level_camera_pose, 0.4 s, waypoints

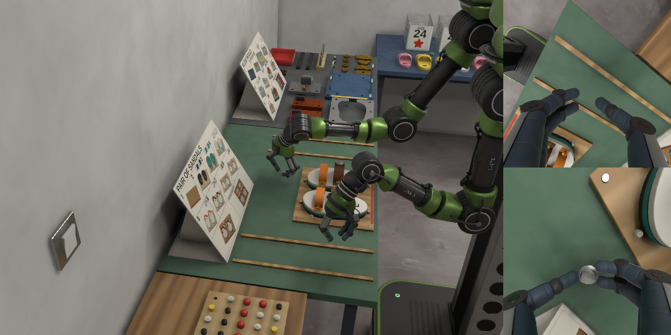R 109 1103 1603, -1 100 0, 75 1 -66, 21, tips 0 -19 129, 12 19 131, -12 19 130. L 246 1019 1158, 0 100 0, -95 0 -32, 23, tips 0 20 146, 12 -20 146, -12 -19 147. Base. Camera 1139, 0 56 83, 100 0 0
R527776651499600500575501434021t500500500i500500500m500500500 L562755540500600500405500468023t500500500i500500500m500500500 B500500500

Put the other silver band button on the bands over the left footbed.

R553755622500600500575500434018t500501499i500498499m500499500 L562755540500600500405500468022
